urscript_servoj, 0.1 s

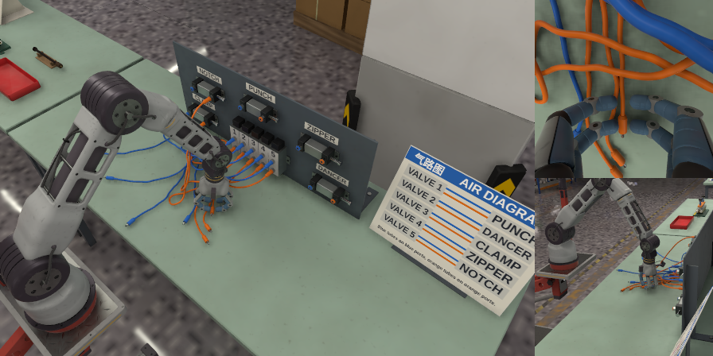R joints 6 41 108 9 37 34, 793 -29 2, -9 10 -99, 67 -73 -14, 15, tips 18 -15 130, 18 15 130, -18 15 130, -18 -15 131. Torso joints 402. Base. Camera 278 -740 1089, 50 45 -74, 65 -76 -2
servoj([0.1028, 0.7181, 1.8897, 0.1553, 0.6450, 0.6007])
rq_move(225)
set_thumb([0.018, -0.015, 0.130])
set_index([0.018, 0.015, 0.130])
set_middle([-0.018, 0.015, 0.130])
set_ring([-0.018, -0.015, 0.131])
set_torso([0.402])
set_base([0.000, 0.000, 0.0000])

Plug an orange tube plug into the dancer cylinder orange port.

servoj([0.1013, 0.7258, 1.8741, 0.1156, 0.6478, 0.5840])
set_thumb([0.018, -0.016, 0.131])
set_index([0.018, 0.016, 0.130])
set_middle([-0.018, 0.016, 0.130])
